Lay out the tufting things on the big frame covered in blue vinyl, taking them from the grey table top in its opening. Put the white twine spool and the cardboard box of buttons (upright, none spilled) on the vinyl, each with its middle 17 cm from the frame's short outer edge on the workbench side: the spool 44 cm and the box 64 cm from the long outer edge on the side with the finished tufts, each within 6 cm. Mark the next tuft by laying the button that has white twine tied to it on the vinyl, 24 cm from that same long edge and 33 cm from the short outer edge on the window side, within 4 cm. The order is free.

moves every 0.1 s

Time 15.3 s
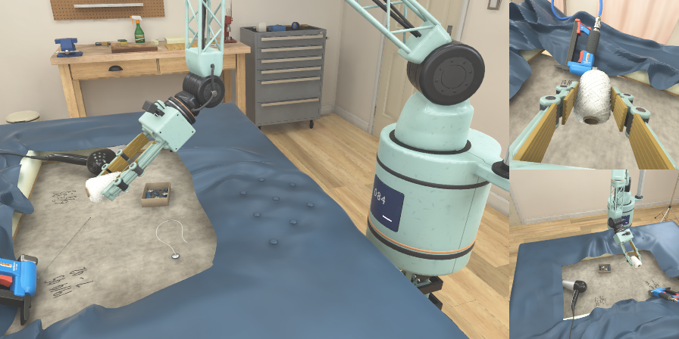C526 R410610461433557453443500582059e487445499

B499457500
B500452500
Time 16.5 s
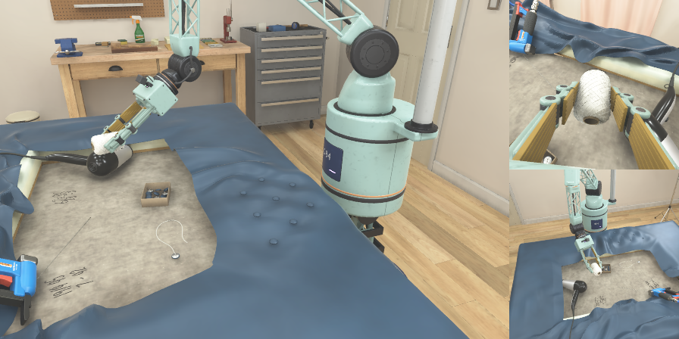C526 R387610532433557452442500582059e463446573

B499435500
B500438500
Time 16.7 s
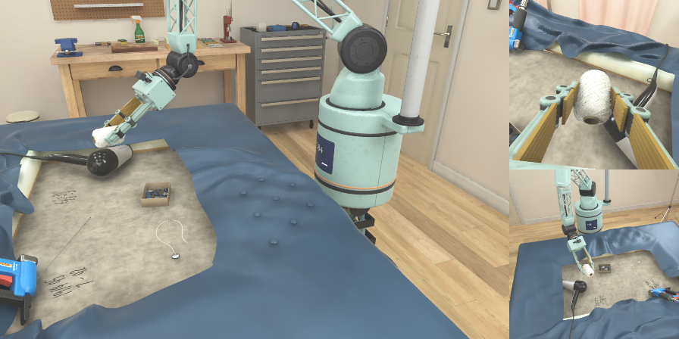C526 R383610546433557452442500582059e459446587

B500441500
B499445500
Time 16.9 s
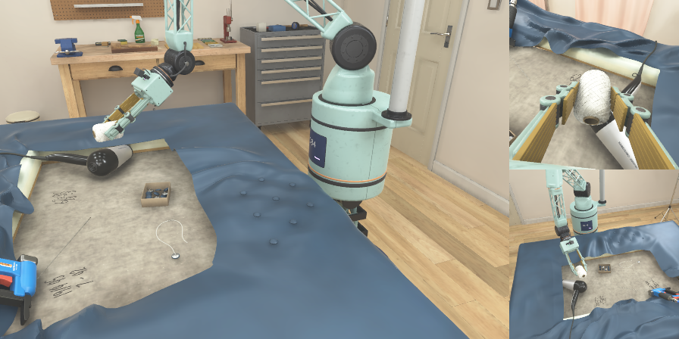C526 R378610561433557452442500582059e455446599

B499450500
B500455500
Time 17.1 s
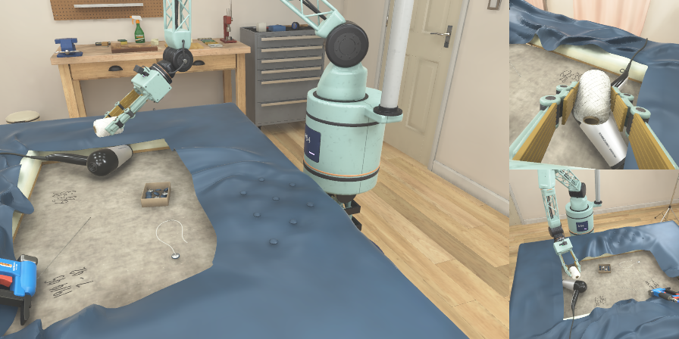C526 R375610572433557452442500582059e452446610

B500461500
R500499500501501500500 B499467500
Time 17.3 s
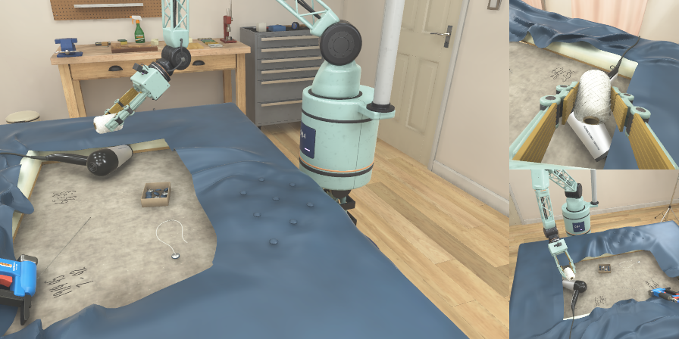C526 R372610580433557452442501581059e449446618

B500473500
B500480500
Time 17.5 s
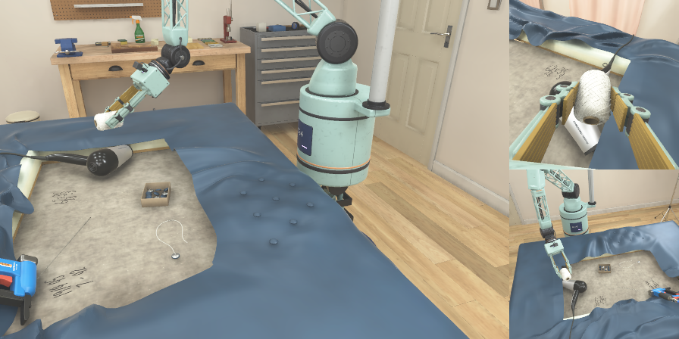C526 R371610585433557453442500582059e447445623

R500501499 B500488500
B500495500
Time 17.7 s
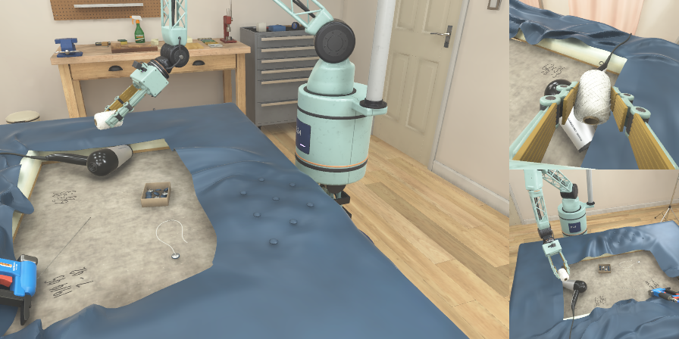C526 R369610589433557453443500582059e446445626

hold
hold
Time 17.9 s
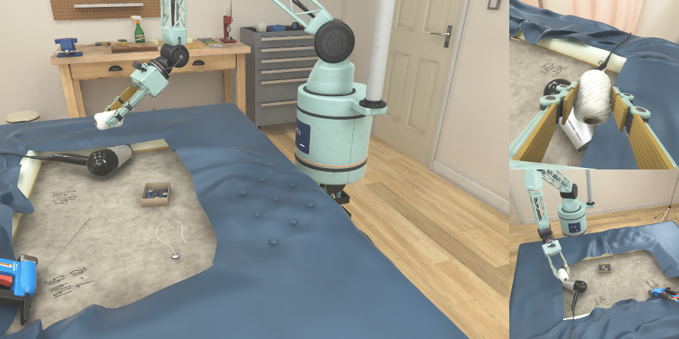C526 R369611589433558453443500582059e446445626

hold
hold
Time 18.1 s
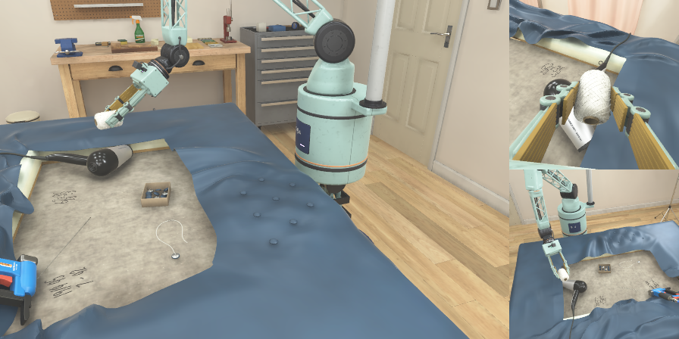C526 R369611589433558453443500582059e446445626

hold
hold
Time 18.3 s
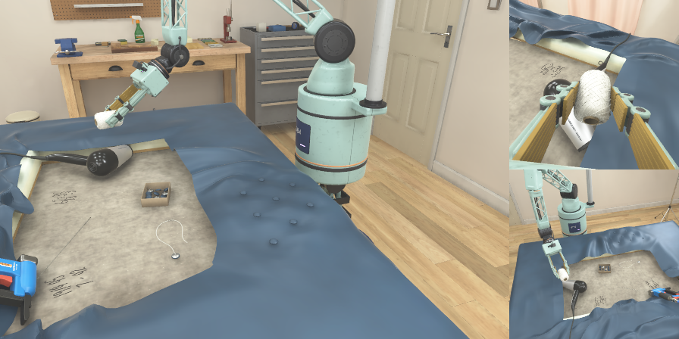C526 R369610589433558453443500582059e446445626

hold
R502500508500501500500
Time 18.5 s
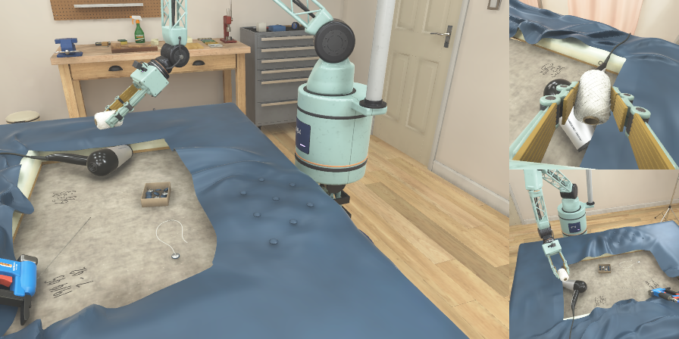C526 R369610589433558453443500582059e446445626

R504501518500502500500
R507501531500503500500
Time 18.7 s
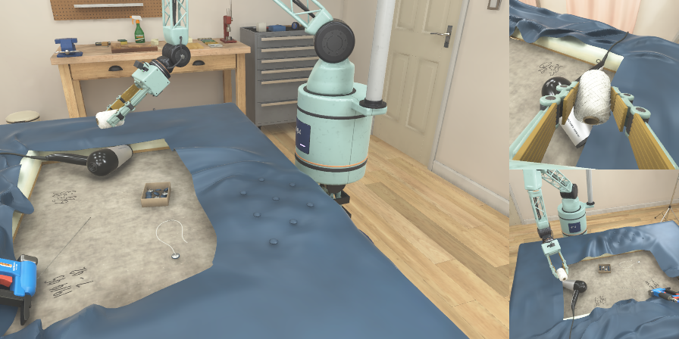C526 R370611592432558455444500583059e447445628

R509502539500504500500
R511502547500505500500
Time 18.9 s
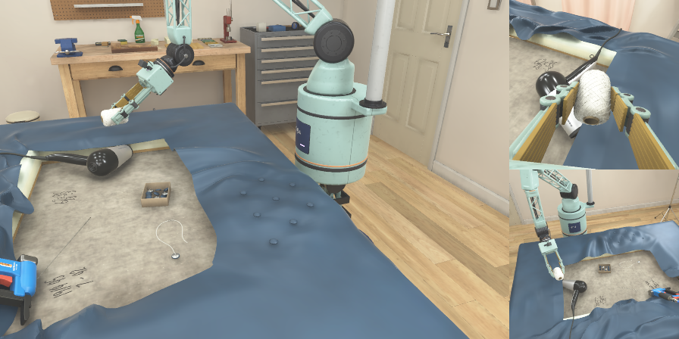C526 R372611598431558456446500584059e447445634

R511503550500506500500
R511503551500507500500
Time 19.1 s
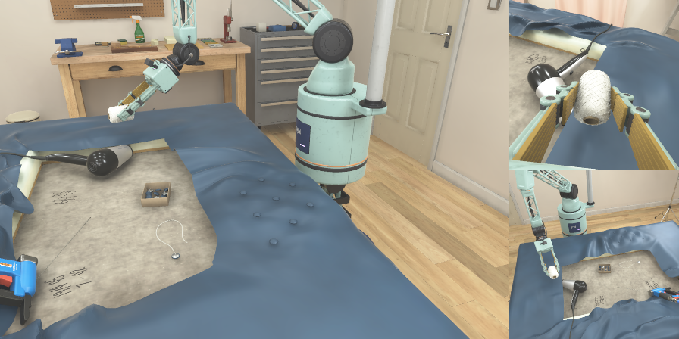C526 R375612611429557459450500587059e449446642

R512503552500507500500
R512504552500507500500
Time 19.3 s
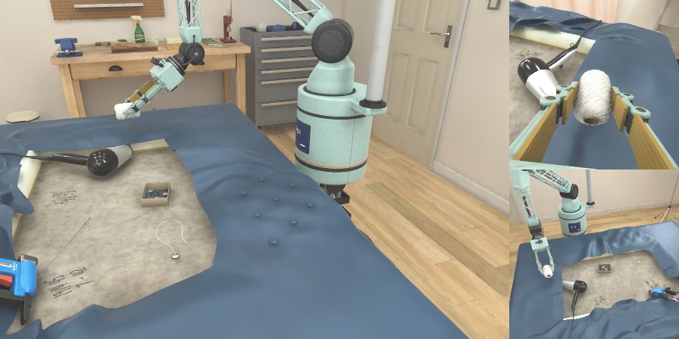C526 R377612620427557462453500589059e451446651

R511506551500507499500
R510509550501507499500
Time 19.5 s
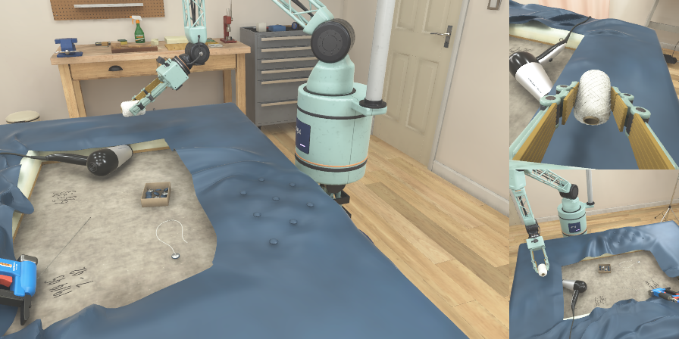C526 R380613631426557465458500591059e453447659

R511512549501507500500
R509516541501506500500
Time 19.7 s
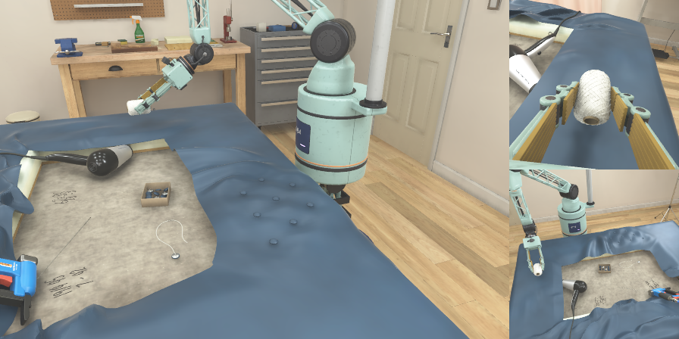C526 R383616644424557470463500593059e454450667

R507519532501504500500
R504519520501503499500
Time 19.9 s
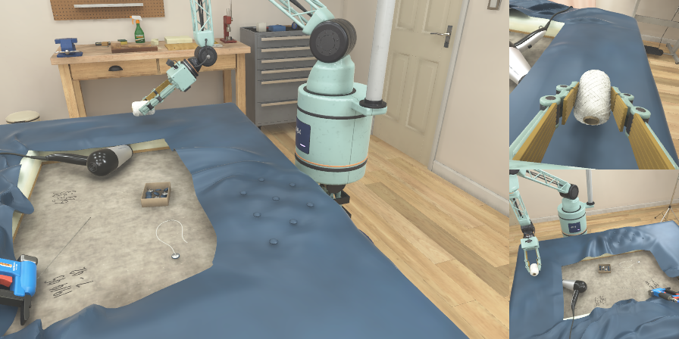C526 R385620651423557472465500594059e454454673

R502516511
R501512505
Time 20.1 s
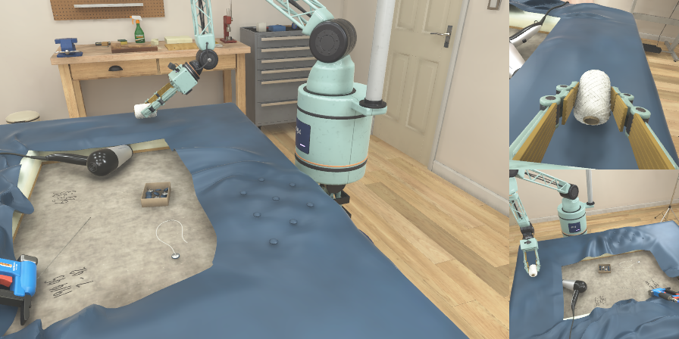C526 R386624654423558473466500594059e453457676

R500509502500501500500
R501505500
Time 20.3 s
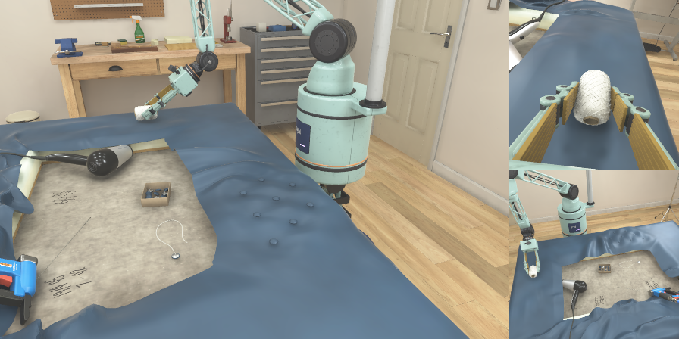C526 R386626654423558473467500594059e452459677

hold
hold
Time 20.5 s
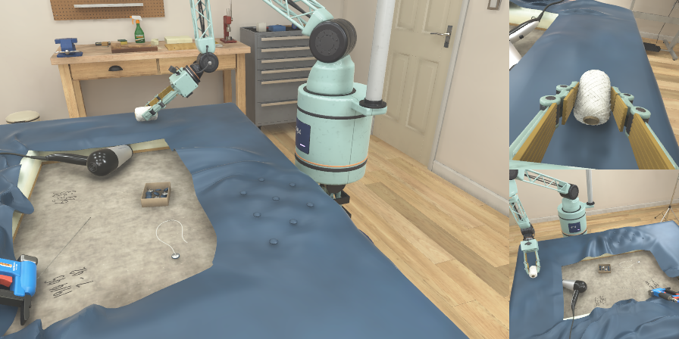C526 R386626654423557473467500595059e451460677

R500500500
R500501500500500500527
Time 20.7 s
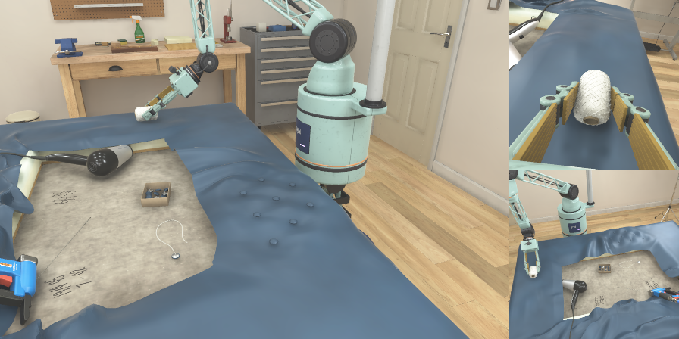C526 R386626654423558473467500595059e451459677

R500500500
hold
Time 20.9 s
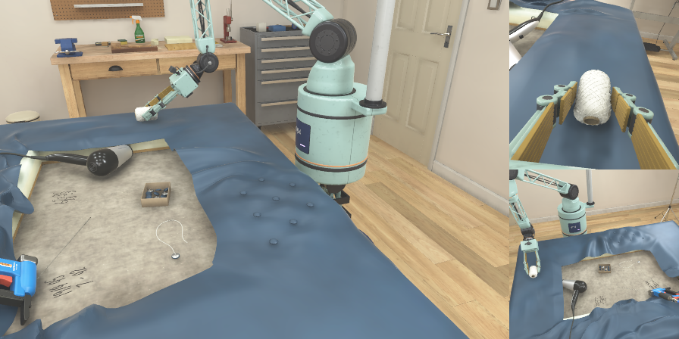C526 R386626654423557473467500595072e451460677

hold
hold
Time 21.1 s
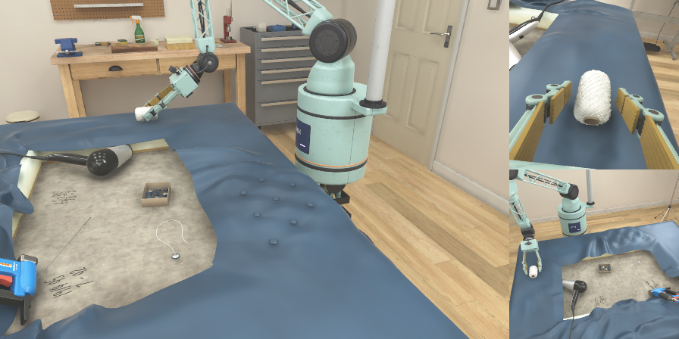C526 R386626654423558473467500595086e451459677

hold
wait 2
R500491500
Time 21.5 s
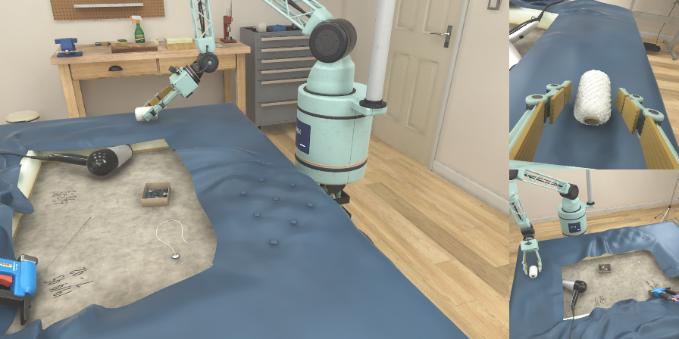C526 R386626654423558473467500595086e451459677

R500479499
R502466496500499500500
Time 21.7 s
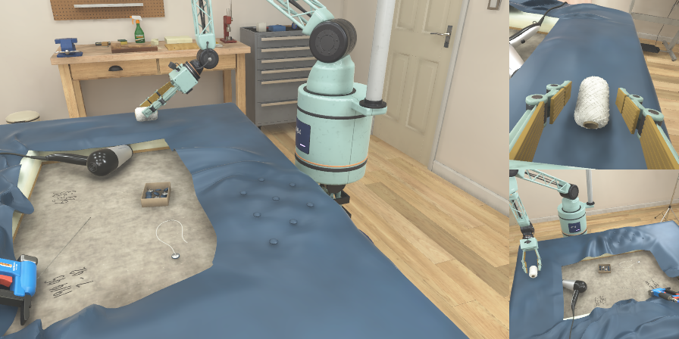C526 R386620654423557473467500595086e454456676

R502457491501497500500
R505452484500495500500
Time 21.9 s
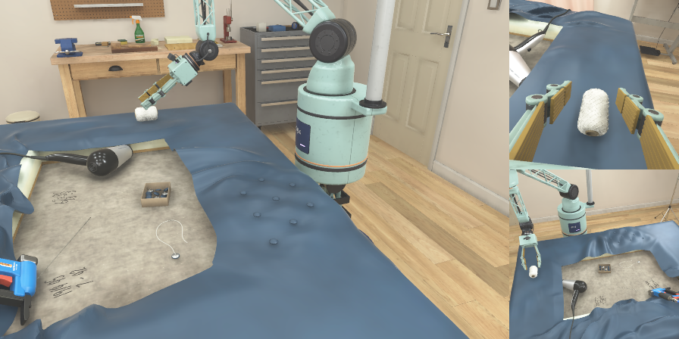C526 R386613653423557472466499594086e459447672

R508452477500494499500
R510456469500494500500
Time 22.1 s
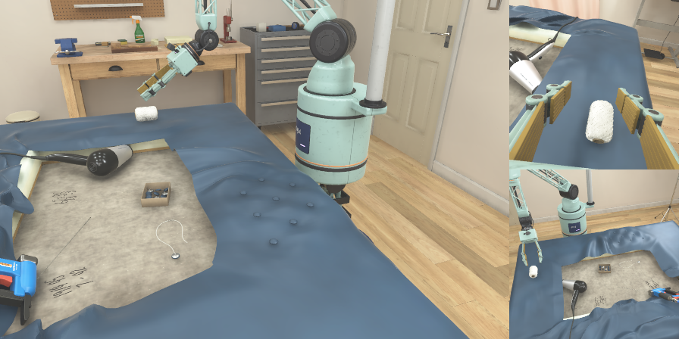C526 R388600646425558469462499592086e466437666

R512461461499493500497
R514470456499492500500
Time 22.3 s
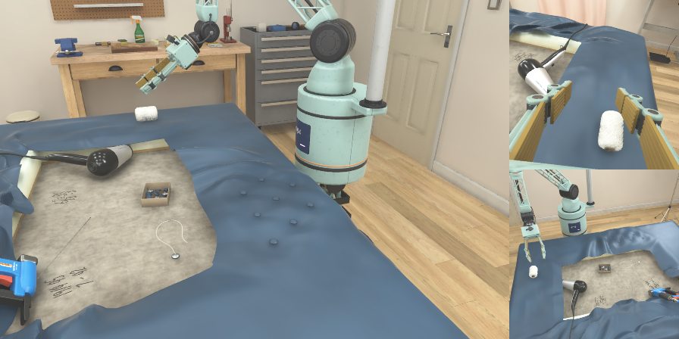C526 R391592638426558466457499591083e472429659

R515476453499492500496
R516482449499492500500
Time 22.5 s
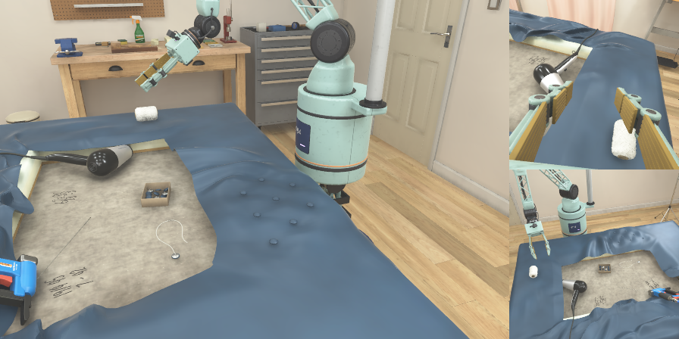C526 R394588627428558462453499588081e475423652

R517487447499491500500
R517492447499491500500
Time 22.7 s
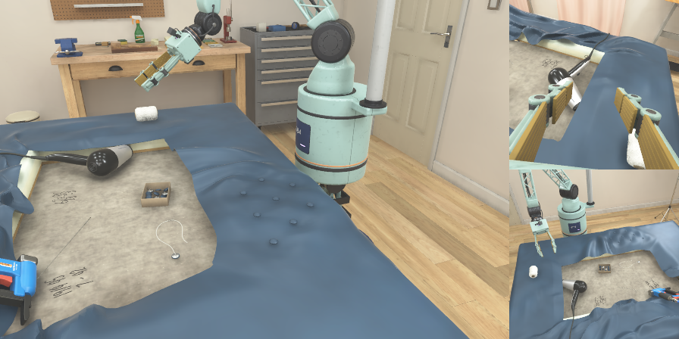C526 R397585619430559460449499586081e477420645

R517496446498491500495
R518498445498490501500
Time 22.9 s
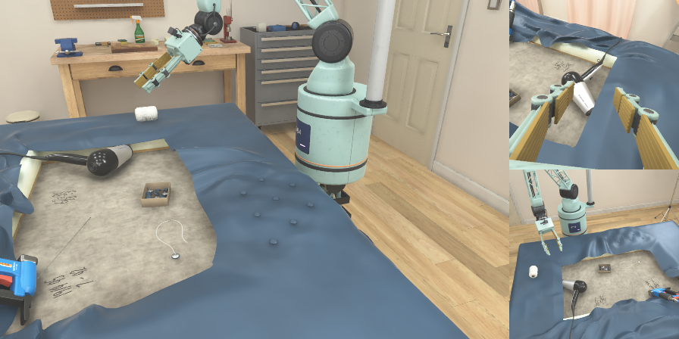C526 R401584604433558455444499583076e477418639

R518500445499490500497
R518501445499491500500
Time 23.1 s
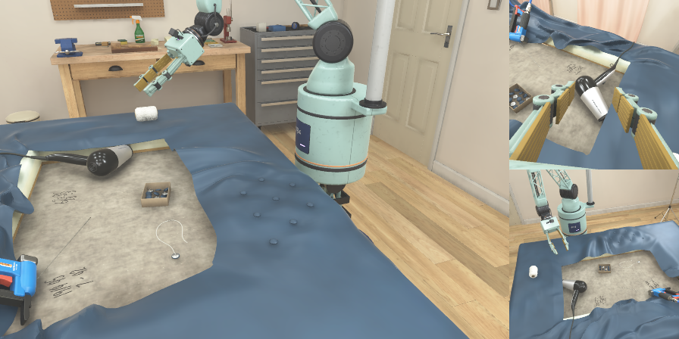C526 R404584595435558452440499580073e476418633

R519501446499491500500
R518502447498490500500
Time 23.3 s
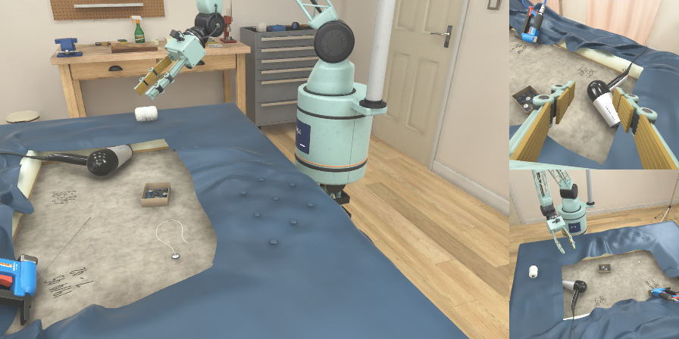C526 R409584581438558447434499575073e475417625

R518501446498490500495
R518501446499490500500
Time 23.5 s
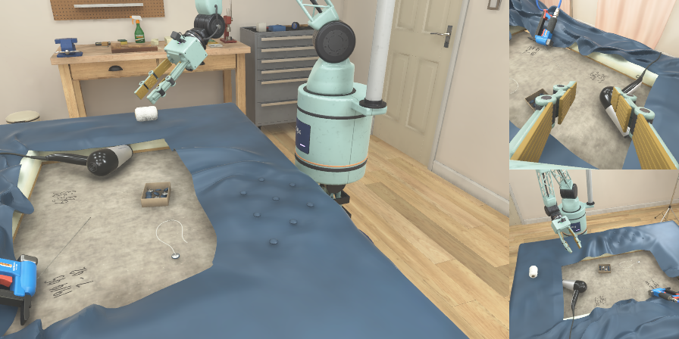C526 R412584569442558443430499571068e474418619

R519500445499490500497
R518500446499491499500
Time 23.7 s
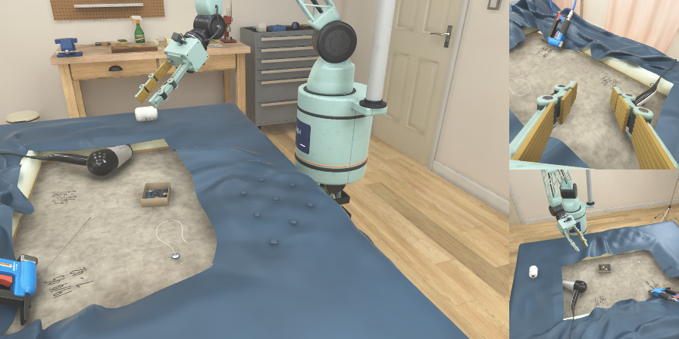C526 R416584558446558440425499566065e474417611

R517501446499491499500
R518501446499490500500
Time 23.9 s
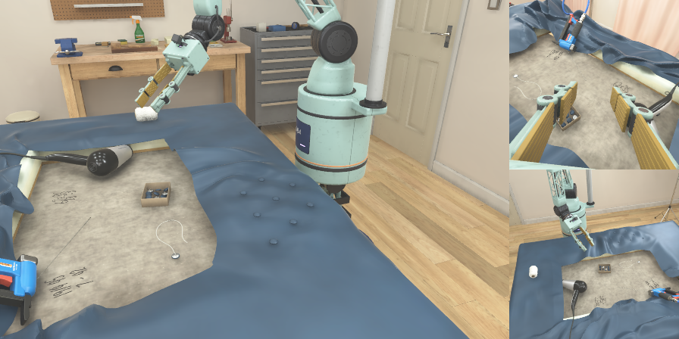C526 R418584549449559437422499563065e475417603

R518501447498490500495
R519500446498491500500
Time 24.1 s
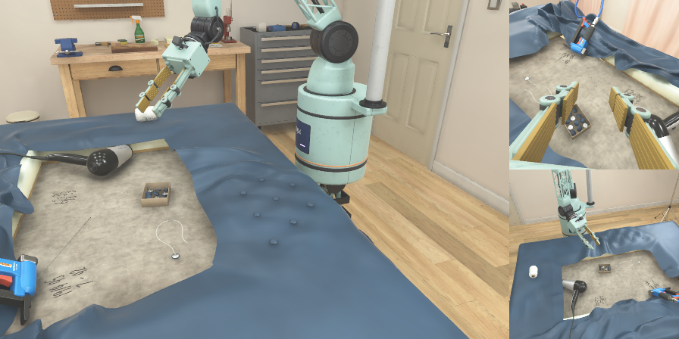C526 R423584534454558433418500557060e475418595

R519500446499491500497
R518501446499491500500
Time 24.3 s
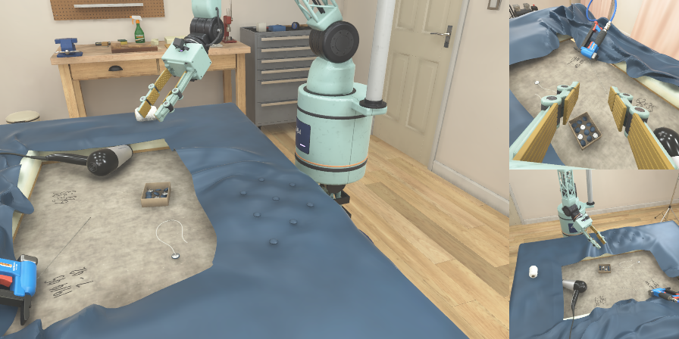C526 R427584523458558431414499552057e477418587

R517501446499491500500
R518501447499491500500
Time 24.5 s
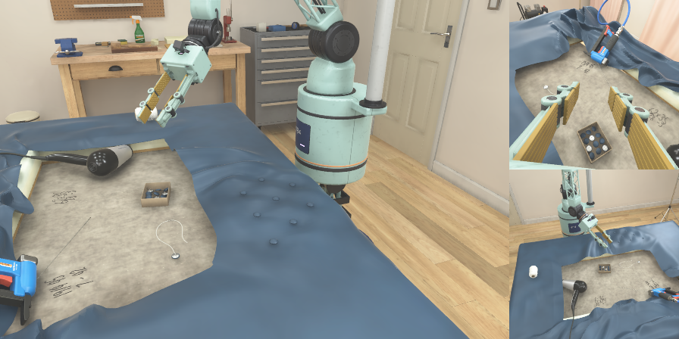C526 R430584511462558428411499546057e479418580

R519500447499491500495
R518502447499491500500
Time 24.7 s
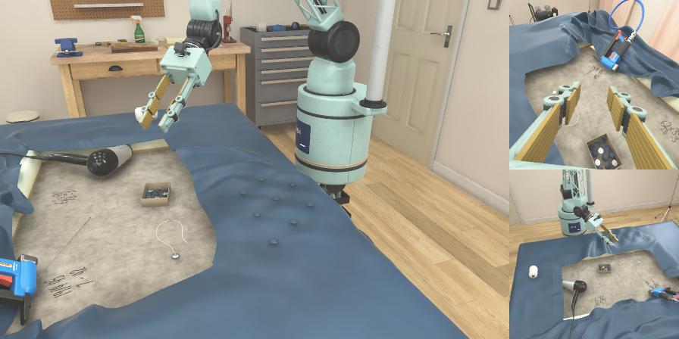C526 R434584499466558426409499541052e481419572

R518505447499491499500
R517509448499491500497
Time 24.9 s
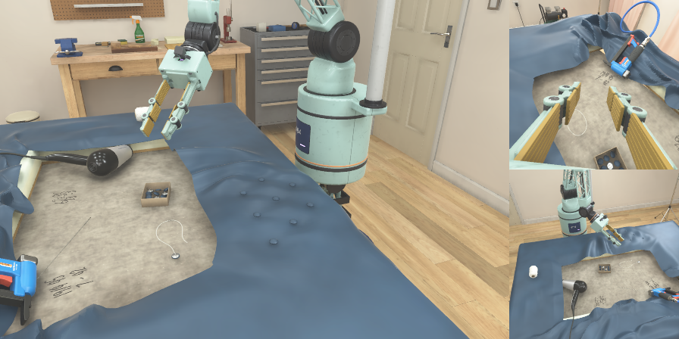C526 R438586488471558424406500535050e482420565

R517514448499492500495
R517520450499492500500
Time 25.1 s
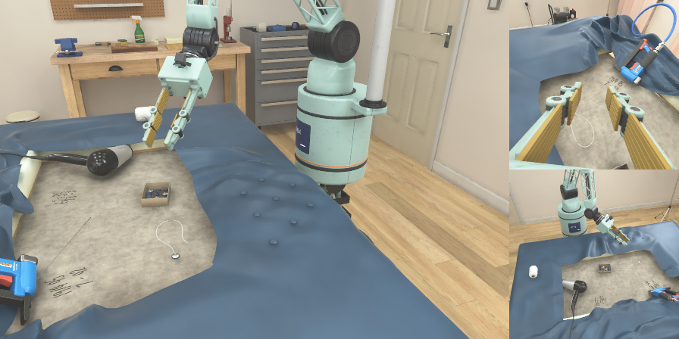C526 R440588480475558423405500531047e483423557

R516525452499492500500
R514532457499492500500
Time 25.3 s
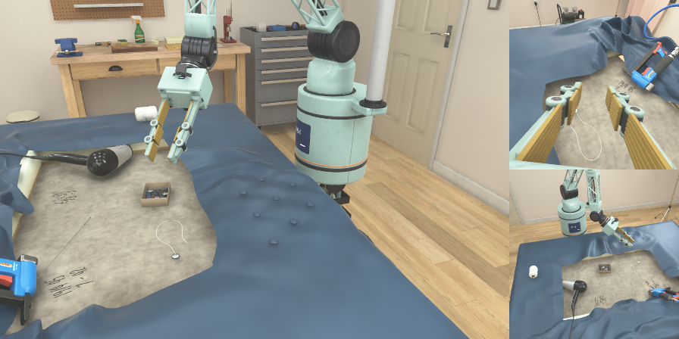C526 R444595467480558421403500524047e481428549

R513538462499492500500
R511544468499493500500
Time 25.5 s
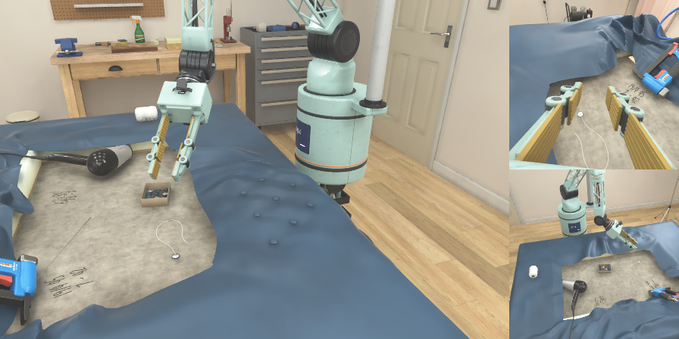C526 R447603459485558420402500519047e478435541

R509549474499493500500
R507553480499493500500
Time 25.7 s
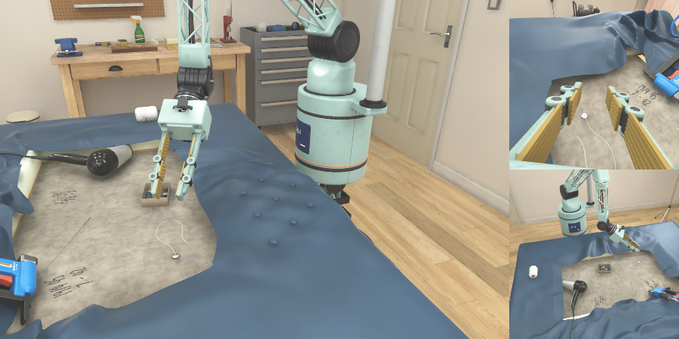C526 R448611454488558420401500515047e473445534

R505555486499493499500
R503552491499494500500
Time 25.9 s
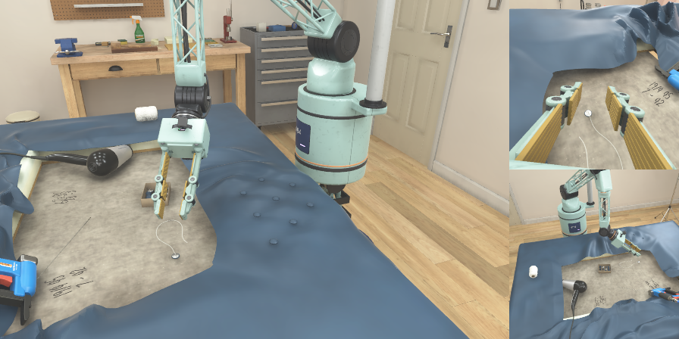C526 R450625450493558419400500508047e467456528

R501547496499495500500
R501537499500496500500
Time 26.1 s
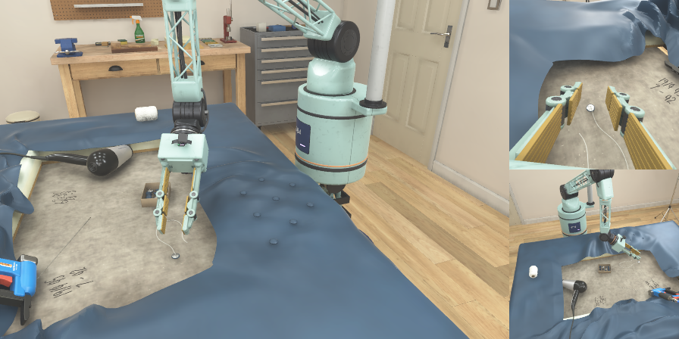C526 R450635449496557418400500505047e461466525

R499526500
R500513501500499500500
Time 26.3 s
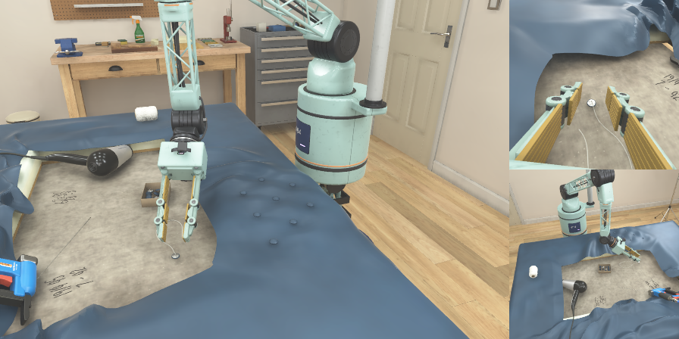C526 R450639449497557418400500503047e458472523

hold
hold
